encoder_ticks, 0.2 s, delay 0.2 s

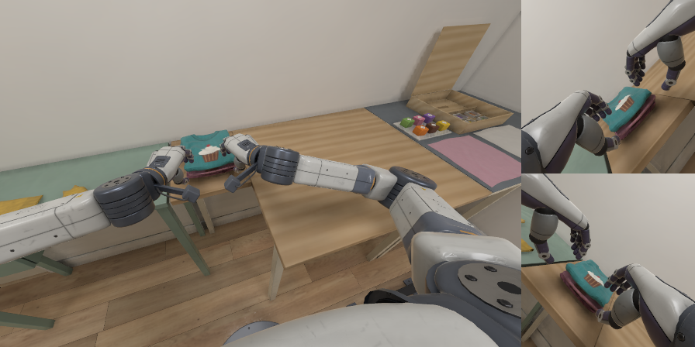R joints 55 43 -62 129 15 -68 58, 553 -70 117, 49 17 -86, 80 31 52, 44, tips 15 17 125, 21 76 125, 4 77 125, -13 77 122, -27 79 109. L joints 79 45 -88 128 15 -65 77, 552 59 118, 49 -16 -86, -80 32 -51, 44, tips 15 -18 124, 21 -76 125, 4 -77 125, -13 -77 122, -27 -79 110. Torso joints 581. Base. Head -18 46. Camera 126 -25 494, 66 -22 -72, -31 -95 0
2675,2536,1348,3510,2223,1280,2708,44,15,17,125,21,76,125,4,77,125,-13,77,122,-27,79,109,2947,2561,1048,3506,2220,1306,2921,44,15,-18,124,21,-76,125,4,-77,125,-13,-77,122,-27,-79,110,581,0,0,2048,1843,2571

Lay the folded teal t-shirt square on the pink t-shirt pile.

2728,2566,1363,3513,2334,1258,2688,56,15,11,125,21,82,125,4,82,125,-13,83,122,-27,85,109,2994,2590,1068,3509,2342,1310,2880,56,15,-11,124,21,-82,125,4,-82,125,-13,-83,122,-28,-84,110,582,0,0,2048,1845,2572
